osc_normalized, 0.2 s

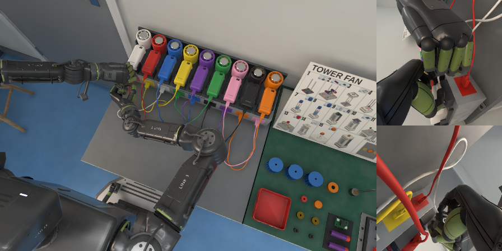R 539 104 84, 99 16 0, -14 89 -44, 0, tips 18 40 106, 19 50 108, 7 45 63, -10 43 56, -22 42 51. L 582 112 95, 78 -8 -62, 7 100 -4, 2, tips 19 -34 106, 19 -58 108, 7 -45 62, -10 -43 56, -22 -41 51. Base. Camera 174 -274 951, 30 10 -95, 34 -94 1

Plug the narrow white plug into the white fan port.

[0.000, 0.000, 0.000, 0.000, 0.000, 0.000, 1.00, 0.000, 0.000, 0.000, 0.000, 0.000, 0.000, 0.000, 0.000, 0.000, 0.000, 0.000, 0.000, 0.000, 0.000, 0.000, -0.001, 0.003, 0.001, 0.001, 0.001, 0.006, 1.00, 0.000, 0.000, 0.000, 0.000, 0.000, 0.000, 0.000, 0.000, 0.000, 0.000, 0.000, 0.000, 0.000, 0.000, 0.000, 0.000, 0.000, 0.000]
